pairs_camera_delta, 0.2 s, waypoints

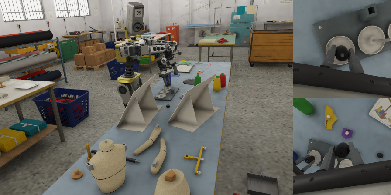R 244 -214 1802, 43 83 36, 9 36 -93, 33. L 196 -131 2041, 29 95 7, -78 28 -57, 30. Base. Camera 712, -6 -93 -37

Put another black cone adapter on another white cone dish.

R: position x=+0 y=+0 z=+0 grip=-10 | L: position x=+1 y=+9 z=+4 rotation rx=+0.0 ry=+0.0 rz=+0.0 grip=-10
